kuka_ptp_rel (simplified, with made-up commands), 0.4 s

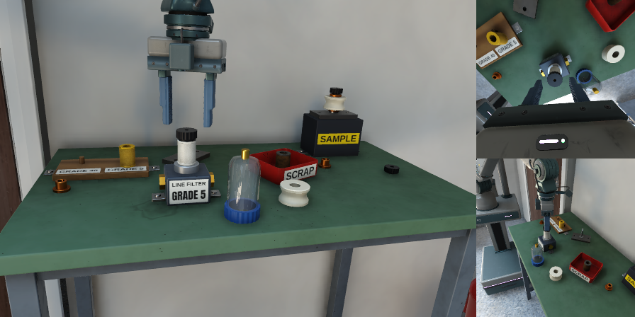R joints -40 40 -19 71 12 71 124, 594 292 139, 0 -1 -100, 97 -23 0, 54. Torso joints 472. Camera 605 -289 266, 12 94 -32, 99 -11 5

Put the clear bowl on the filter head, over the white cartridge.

PTP_REL {A1 9.44, A2 1.67, A3 9.57, A4 -5.95, A5 -6.27, A6 2.62, A7 -44.72}
GRIP(66.4)
